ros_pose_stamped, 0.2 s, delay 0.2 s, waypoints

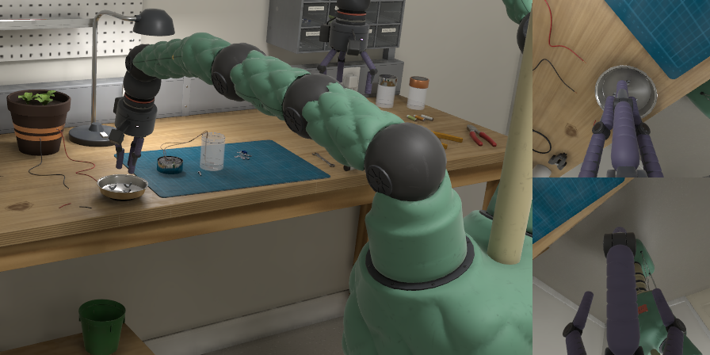R 615 -176 255, 0 0 -100, 0 -100 0, 102. L 805 245 69, 23 2 -97, -36 -93 -11, 20. Camera -836 1050 719, 76 -55 -34, -56 -83 8
right_pose: {position: {x: 0.6151, y: -0.1756, z: 0.2549}, orientation: {x: 1.000, y: 0.000, z: -0.001, w: 0.000}}
right_gripper: {position: 0.1019}
left_pose: {position: {x: 0.8047, y: 0.2451, z: 0.0690}, orientation: {x: -0.975, y: 0.189, z: -0.114, w: 0.033}}
left_gripper: {position: 0.0202}

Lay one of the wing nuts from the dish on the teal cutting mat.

right_pose: {position: {x: 0.6152, y: -0.1747, z: 0.2549}, orientation: {x: 1.000, y: 0.000, z: -0.001, w: 0.000}}
left_pose: {position: {x: 0.8102, y: 0.2533, z: 0.0330}, orientation: {x: -0.976, y: 0.180, z: -0.119, w: 0.033}}
